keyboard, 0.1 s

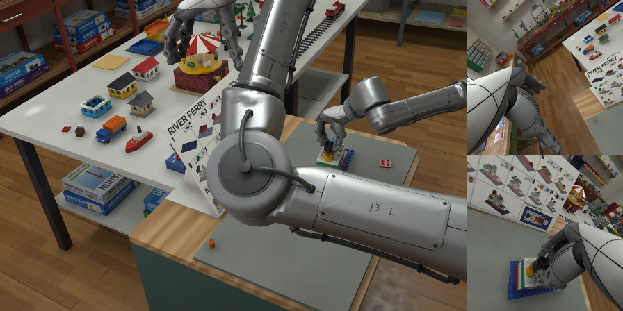R 229 814 1111, 0 100 0, -58 0 81, 23, tips 16 32 134, 27 71 135, 7 71 135, -11 47 60. L -65 358 765, 0 100 0, 91 0 -42, 104, tips 9 10 133, 25 -112 135, 6 -113 135, -11 -113 131. Base. Camera 957, -4 60 80, 100 6 0

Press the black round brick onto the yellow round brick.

R> f1 e1 j1 x15
